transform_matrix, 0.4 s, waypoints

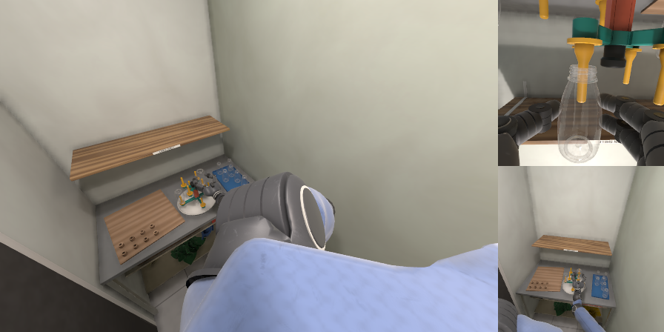R 558 -811 1024, 81 -58 6, 58 82 1, 48, tips 0 -37 176, 15 31 177, -15 36 178. Base. Head -77 38. Camera 71 -94 1759, 18 -76 -62, -97 -23 0
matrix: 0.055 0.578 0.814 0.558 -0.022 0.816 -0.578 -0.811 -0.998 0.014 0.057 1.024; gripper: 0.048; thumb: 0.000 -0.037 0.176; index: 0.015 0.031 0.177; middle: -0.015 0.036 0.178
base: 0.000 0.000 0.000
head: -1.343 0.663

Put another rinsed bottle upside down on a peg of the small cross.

matrix: 0.053 0.577 0.815 0.559 -0.020 0.817 -0.577 -0.810 -0.998 0.014 0.055 0.999; gripper: 0.033; thumb: 0.000 -0.027 0.174; index: 0.015 0.025 0.176; middle: -0.015 0.028 0.176
head: -1.342 0.663
